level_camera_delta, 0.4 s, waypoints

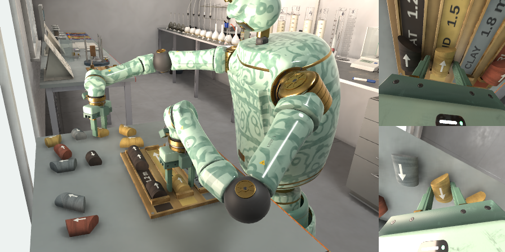R -355 506 1135, -1 100 0, 48 0 88, 41. L -14 494 742, 0 100 0, 92 0 39, 56. Base. Camera 526, 1 39 92, 100 -2 0

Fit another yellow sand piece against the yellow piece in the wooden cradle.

R509453490500492500492 L493461496500495500510 B500500500
